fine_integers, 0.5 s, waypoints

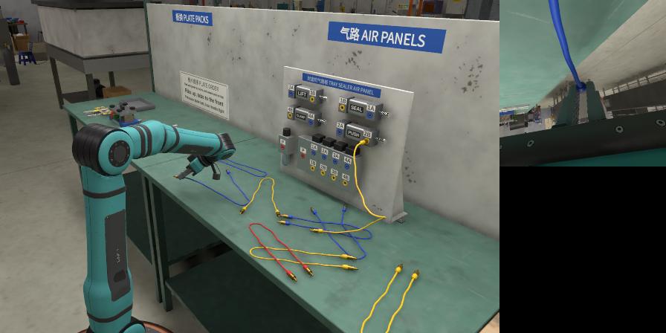R 341 488 923, -68 38 -63, -49 -87 1, 12. Base. Camera 214 -944 1597, 25 88 -41, 96 -28 0
34091,48751,92338,-25694,6776,12293,1221,0,0,0

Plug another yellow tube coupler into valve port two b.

42065,54786,96338,-22619,11360,10744,0,1,1,0
